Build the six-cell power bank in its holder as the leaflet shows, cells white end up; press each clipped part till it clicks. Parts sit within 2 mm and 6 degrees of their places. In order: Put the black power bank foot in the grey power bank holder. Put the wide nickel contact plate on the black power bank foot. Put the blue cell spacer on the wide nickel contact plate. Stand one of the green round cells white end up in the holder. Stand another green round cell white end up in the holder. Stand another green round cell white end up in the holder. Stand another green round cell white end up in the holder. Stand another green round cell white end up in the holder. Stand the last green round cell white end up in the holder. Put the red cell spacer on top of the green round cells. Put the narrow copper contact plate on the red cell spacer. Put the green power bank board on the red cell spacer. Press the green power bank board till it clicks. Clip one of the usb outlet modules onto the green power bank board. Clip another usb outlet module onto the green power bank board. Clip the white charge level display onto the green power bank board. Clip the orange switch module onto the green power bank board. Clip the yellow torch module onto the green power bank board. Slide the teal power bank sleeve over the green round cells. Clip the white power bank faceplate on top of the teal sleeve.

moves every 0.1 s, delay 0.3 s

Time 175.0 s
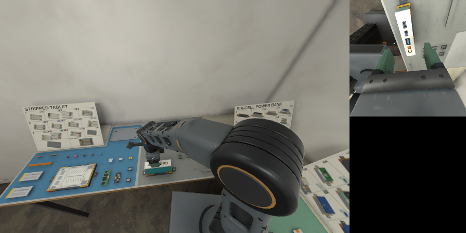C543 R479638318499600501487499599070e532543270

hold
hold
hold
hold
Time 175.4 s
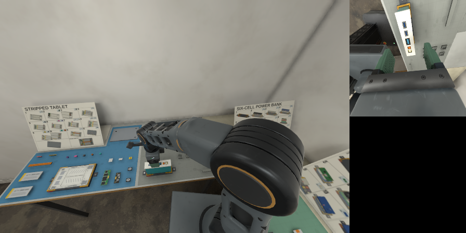C543 R479638318499600501487499599070e532543270

done
